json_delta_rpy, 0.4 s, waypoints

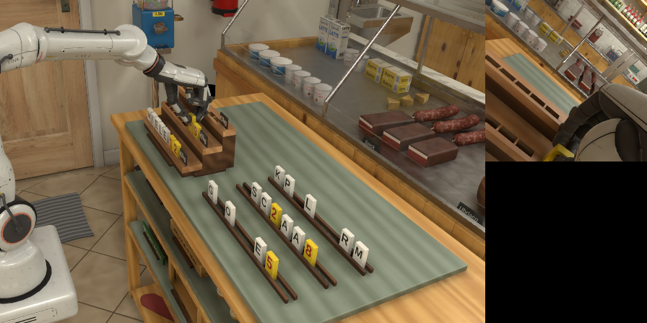R 595 204 145, 19 -6 -98, 98 6 19, 7, tips 21 52 176, 34 81 178, 9 79 178, -15 61 79, -31 60 72. Base. Camera 86 -1033 784, 42 75 -51, 89 -45 6

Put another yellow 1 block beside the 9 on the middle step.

{"arm": {"position": {"x": -0.6, "y": -4.9, "z": -2.7}, "rotation": {"roll": 3.5, "pitch": 0.0, "yaw": 0.0}, "grip": 0.00, "thumb": {"thumb_x": 0.3, "thumb_y": 18.0, "thumb_z": -6.0}, "index": {"index_x": -1.4, "index_y": -7.1, "index_z": -2.6}, "middle": {"middle_x": -0.6, "middle_y": -9.4, "middle_z": -4.0}, "ring": {"ring_x": -0.4, "ring_y": 0.5, "ring_z": -0.4}, "little": {"little_x": 1.0, "little_y": -0.8, "little_z": -0.2}}}
